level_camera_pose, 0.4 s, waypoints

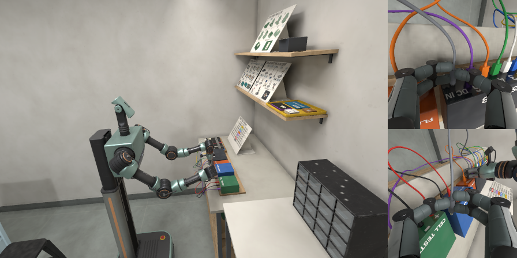R 53 844 1290, 0 56 83, 18 -81 55, 3, tips 0 -12 129, 12 8 130, -12 9 130. L 73 940 1582, 1 94 34, -3 -34 94, 3, tips 0 12 130, 12 -7 130, -12 -9 131. Base. Camera 1800, -3 35 93, 100 8 0
R513711572500556583518419555003t500500500i500500500m500500500 L518735645501594534497466594003t500500500i500500500m500500500 B500500500

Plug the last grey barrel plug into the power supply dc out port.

R513711572500556583518419555000t500511493i500491495m500491495 L521735646502594534497466594000t500489493i500507495m500511494
